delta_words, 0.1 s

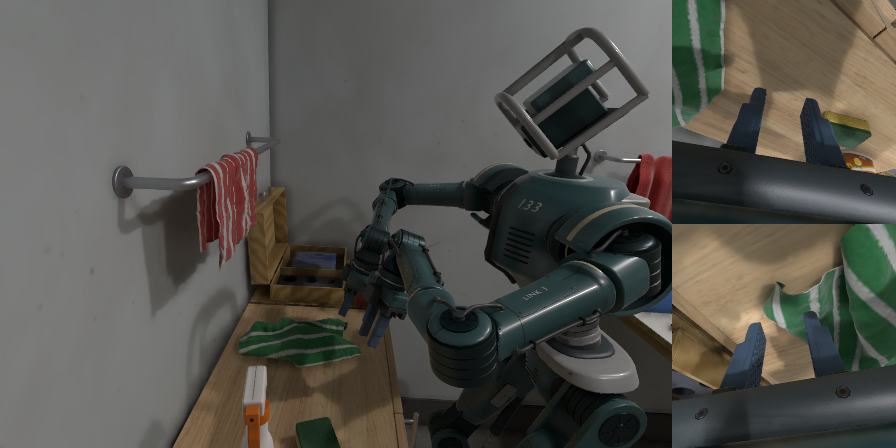R 42 518 917, -33 94 7, -23 0 -97, 35. L 86 472 717, -33 94 -12, 36 0 -93, 32. Base. Camera 585, 1 30 95, 100 -3 0

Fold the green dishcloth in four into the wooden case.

R left 8 down 10 near 1 tipaway 0 open 6 L right 0 B500500500
